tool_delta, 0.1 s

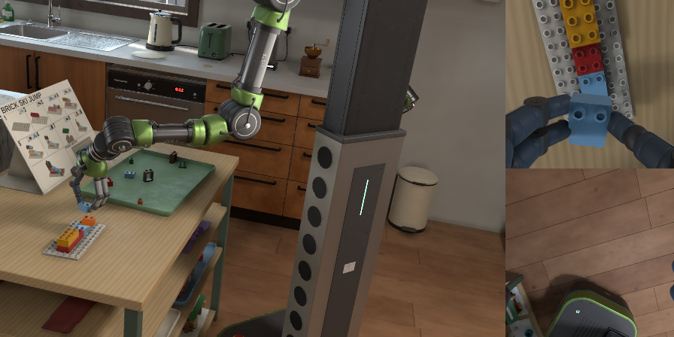R 609 716 2170, 3 100 7, 92 0 -39, 126, tips 0 -75 146, 12 74 147, -12 74 147. L -378 718 1379, -10 99 -6, -90 -7 43, 25, tips 0 21 144, 12 -21 146, -12 -22 146. Base. Camera 814, 4 38 93, 99 -12 0

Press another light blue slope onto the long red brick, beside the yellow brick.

R500500500 L537502518514491468485t500480492i500520492m500519493 B500500500
